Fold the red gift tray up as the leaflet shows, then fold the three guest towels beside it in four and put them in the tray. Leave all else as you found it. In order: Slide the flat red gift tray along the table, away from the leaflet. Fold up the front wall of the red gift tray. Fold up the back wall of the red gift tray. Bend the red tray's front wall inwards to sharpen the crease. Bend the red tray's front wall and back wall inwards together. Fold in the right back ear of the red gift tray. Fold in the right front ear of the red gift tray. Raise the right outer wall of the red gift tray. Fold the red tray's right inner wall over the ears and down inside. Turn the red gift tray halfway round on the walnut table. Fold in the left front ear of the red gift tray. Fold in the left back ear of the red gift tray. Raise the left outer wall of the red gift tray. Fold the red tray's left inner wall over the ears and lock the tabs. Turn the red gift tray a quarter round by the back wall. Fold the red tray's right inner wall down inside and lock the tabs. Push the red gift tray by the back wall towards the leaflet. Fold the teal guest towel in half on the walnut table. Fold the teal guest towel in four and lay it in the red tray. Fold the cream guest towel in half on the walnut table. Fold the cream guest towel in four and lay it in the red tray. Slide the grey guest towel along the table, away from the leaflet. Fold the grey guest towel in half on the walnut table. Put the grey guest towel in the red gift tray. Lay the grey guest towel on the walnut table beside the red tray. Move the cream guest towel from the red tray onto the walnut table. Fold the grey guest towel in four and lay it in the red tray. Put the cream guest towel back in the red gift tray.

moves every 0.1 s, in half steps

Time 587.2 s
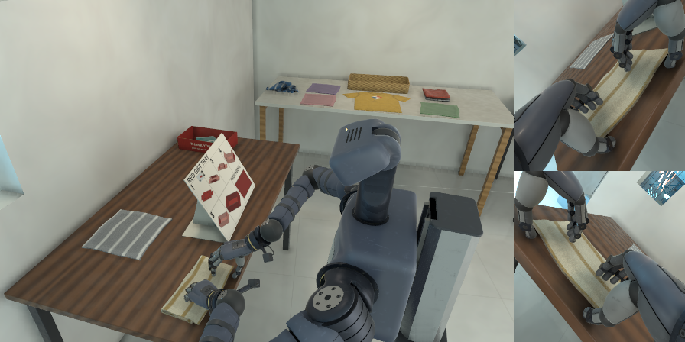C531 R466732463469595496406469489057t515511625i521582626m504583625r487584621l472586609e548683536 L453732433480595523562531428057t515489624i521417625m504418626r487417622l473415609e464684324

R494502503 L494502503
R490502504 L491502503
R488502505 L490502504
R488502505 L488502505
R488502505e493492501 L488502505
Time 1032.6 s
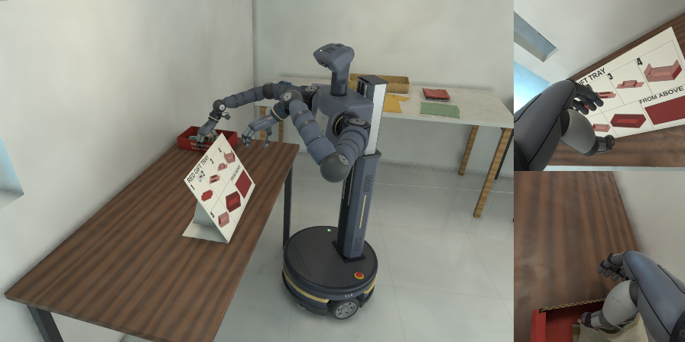C531 R428723691504600503421505439072t515503624i521590625m504590625r487591621l472592608e512664744 L494660562486599500599514502052t515487624i521420625m504420625r487420622l472418610e557651497

R506470497e505484506
R504468499e505484506
R506466500500500500500
R506464500
R504460502
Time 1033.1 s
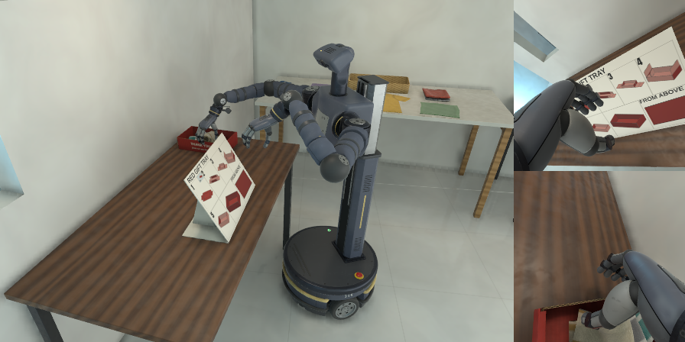C531 R429714691504600503421505439072t515503624i521590625m504590625r487591621l472592608e513661745 L494660562486599500599514502052t515487624i521420625m504420625r487420622l472418610e557652497

R504460502
R503472500
hold
hold
hold
hold
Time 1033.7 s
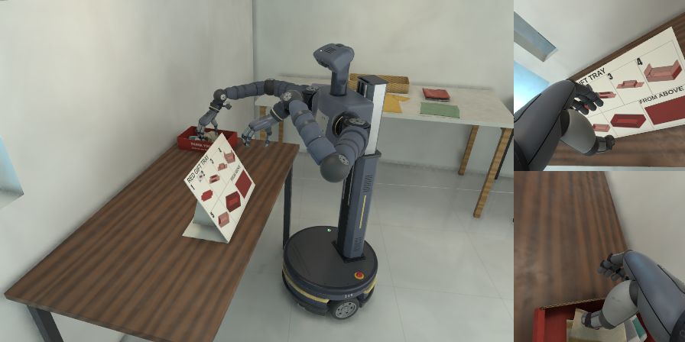C531 R429709691504600503421505439072t515503624i521590625m504590625r487591621l472592608e514659746 L494660562486599500599514502052t515487624i521420625m504420625r487420622l472418610e557652497

R512482519500514503500
R524462535498528504500
R530454544497534506500
R530460541497532506500
R527468535497532503500
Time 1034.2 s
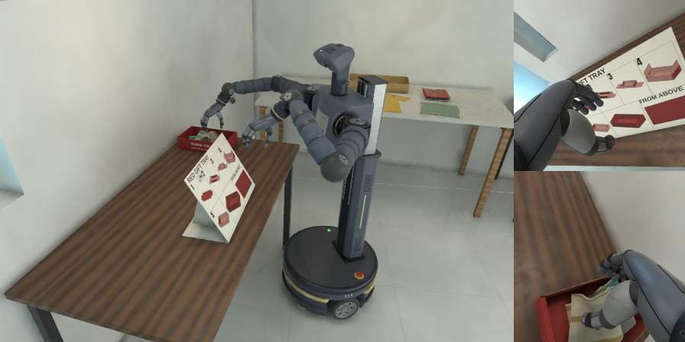C531 R436700700500600501408501460072t515503624i521590625m504590625r487591621l472592608e523657752 L494660562486599500599514502052t515487624i521420625m504420625r487420622l472418610e557652497

R526472531497534503500
R526476531500534503500
R527478529500532503500
R526480528500532503500
R525482526501534501500
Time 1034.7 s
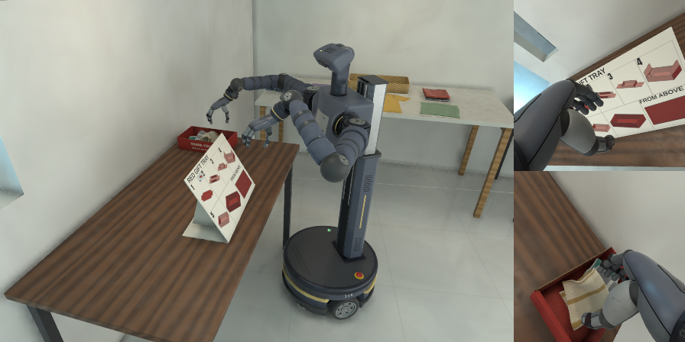C531 R442694708497600500400497491072t515503624i521590625m504590625r487591621l472592608e532655757 L494660562486599500599514502052t515487624i521420625m504420625r487420622l472418610e557652497

R525486524500534500500
R525488521499534501500
R526492519500532503500
R525494518501530501500
R514496512500520500500
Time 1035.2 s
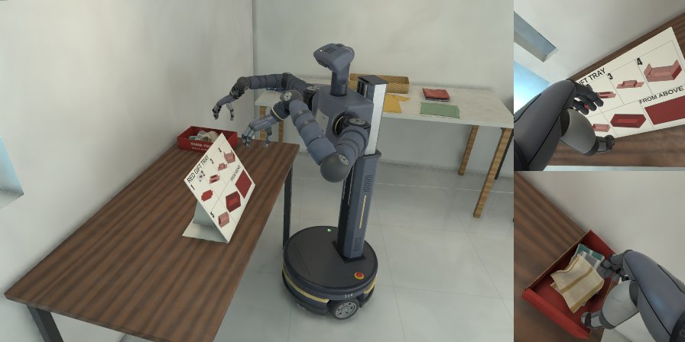C531 R449692713496600501402496520072t515503624i521590625m504590625r487591621l472592608e537654759 L494660562486599500599514502052t515487624i521420625m504420625r487420622l472418610e557652497

hold
hold
hold
R497512500499502499500t500501500i500498500r500498500l500498501
R492524500499506499500t500506500i500496500m500499500r500495500l501495501
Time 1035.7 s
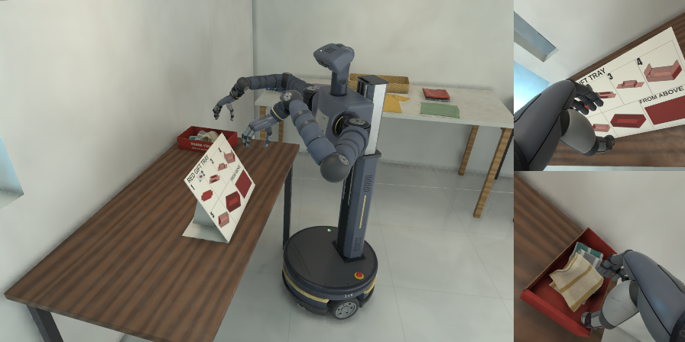C531 R448693714497600500403497523071t515504624i521589625m504590625r487590621l472591609e537654759 L494660562486599500599514502052t515487624i521420625m504420625r487420622l472418610e557652497

R487530501499508499500t500504500i500495500m500497500r500496500l501497501
R486528502499508499500t500505500i500494500m500495500r500495500l500495500
R489528502497508500500t500504500m500495500r500496500
R490528501496508498500t500505500i500494500m500495500r500495500l500496500
R489530502497508497500t500505500m500495500r500495500l500497500
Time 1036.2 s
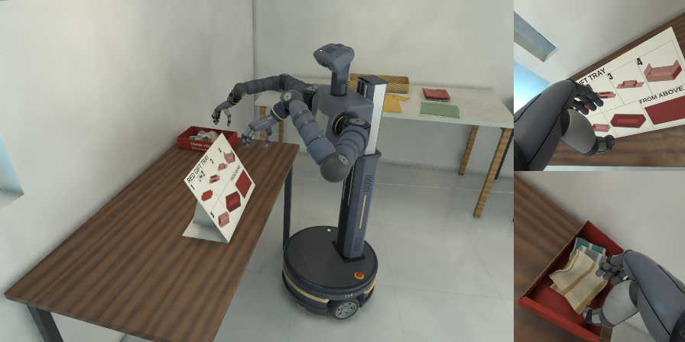C531 R445701714498600498405499530056t515511624i521580625m504584625r487582621l473584609e534656758 L494660562486599500599514502052t515487624i521420625m504420625r487420622l472418610e557652497

R489530502499508499500t500504500i500495500m500495500r500495500l500495500
R489532502t500504500m500495500r500496500
R490532504499504501500t500504500i500497500m500495500r500496500l500496500
R490534504t499500500i500500501m501500500l500498500
R491536503t500504500i500497500m500499500r500497500l500497500
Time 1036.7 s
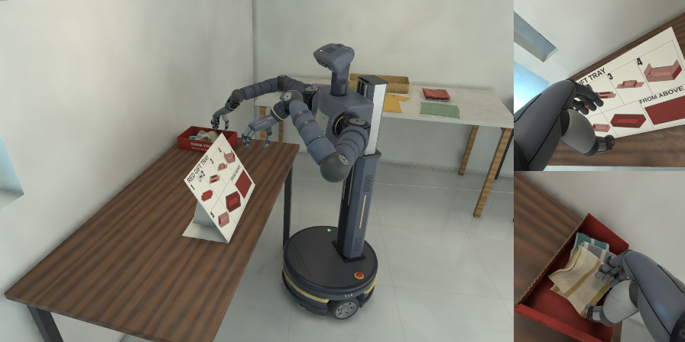C531 R442710715498600497406499534047t515516624i521577626m504578625r487576621l473578609e532657757 L494660562486599500599514502052t515487624i521420625m504420625r487420622l472418610e557652497

R489536502t500502500i500497500m500497500
R490534504i500498500m500499500r500497500l500498500
R490528504500500500500t500507499i500497499m500497499
R490524504t500501500i500499500m499500500l500499500
R490518504t500504500i500498500m500498500
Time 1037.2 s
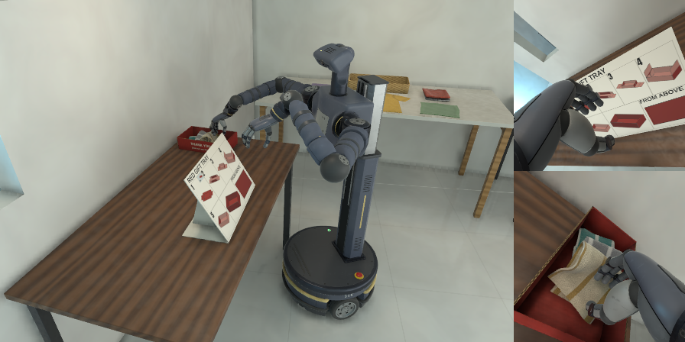C531 R439718716498600497406500534038t515521624i521573625m504576625r487573621l473575609e529659756 L494660562486599500599514502052t515487624i521420625m504420625r487420622l472418610e557652497

R490514504t500499501i500500501m500498501e492498497
R489512502t500502500i500499500m500499500e490496495
R489508502500500500500t500499500m500498500
R488504505
R489498502i500501500
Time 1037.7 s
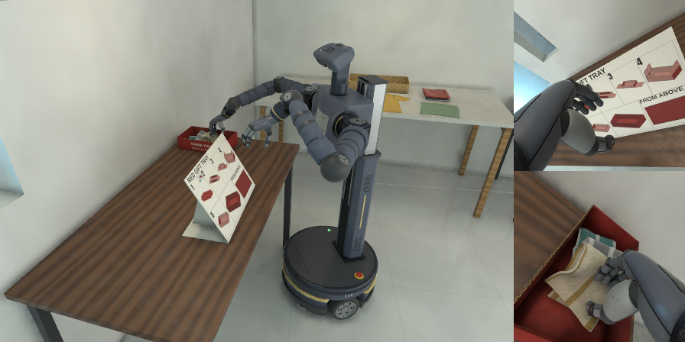C531 R436720717499600497406500534036t515521624i521572625m504573625r487573621l472575609e527659755 L494660562486599500599514502052t515487624i521420625m504420625r487420622l472418610e557651497

R489496502
R489496502
R489496502
R490496504
R490496504
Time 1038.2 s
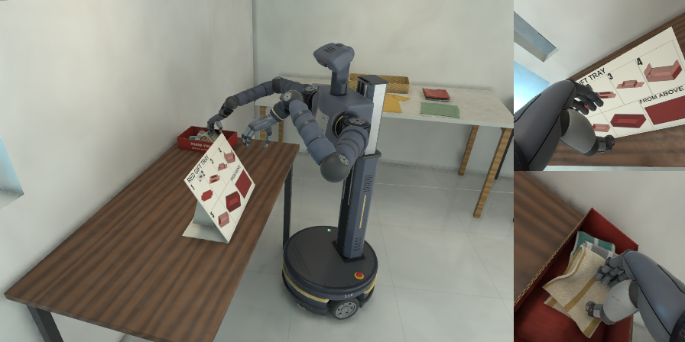C531 R433719717499600497406500534037t515521624i521573625m504573625r487573621l472575609e525659754 L494660562486599500599514502052t515487624i521420625m504420625r487420622l472418610e557651497

R490494504
R489494502
R489496502
R490496504
R490494504
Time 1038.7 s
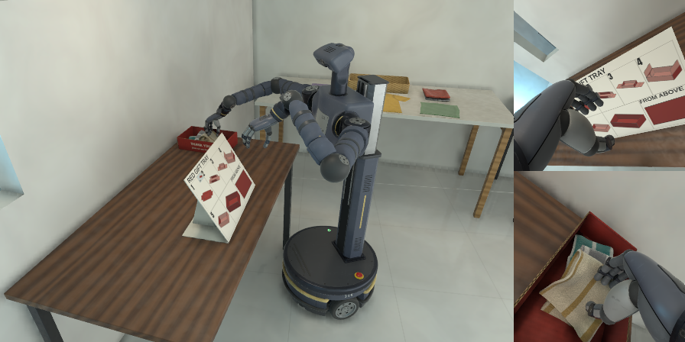C531 R430718718499600497406500534037t515521624i521573625m504573625r487573621l472575609e524659753 L494660562486599500599514502052t515487624i521420625m504420625r487420622l472418610e557651497

R490494504
R491496503
R494498503
hold
hold
hold
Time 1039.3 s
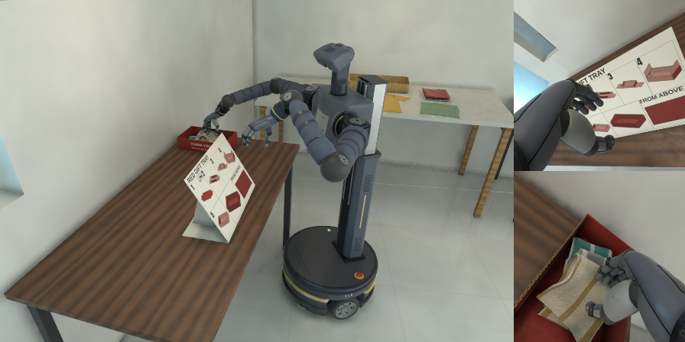C531 R428717719499600497406500534037t515521624i521573625m504573625r487573621l472575609e523659752 L494660562486599500599514502052t515487624i521420625m504420625r487420622l472418610e557651497

R499494499
R497490500m500501500r500501500
R496484501
R499482501t500499500i500501500l500501500
R500478500r500501500
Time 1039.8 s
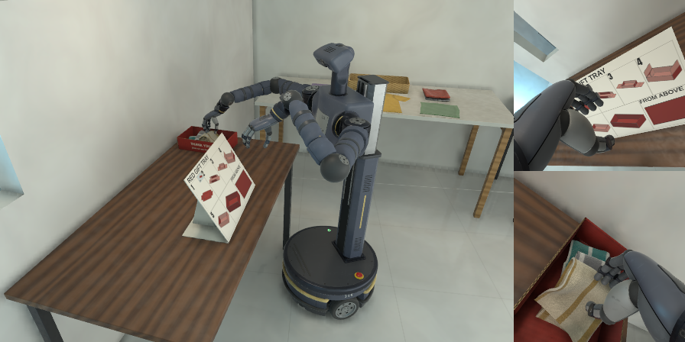C531 R428714719499600497406500534038t515520624i521573625m504574625r487574621l472576609e523659752 L494660562486599500599514502052t515487624i521420625m504420625r487420622l472418610e557651497

R500476500t500496500i500504500m500503500r500504500l500504500
R503472500
R508466500t500496500i500504500m500504500r500504500l500504500
R513460499t500496500i500504500m500504500r500503500l500504500
R516456499r500503500
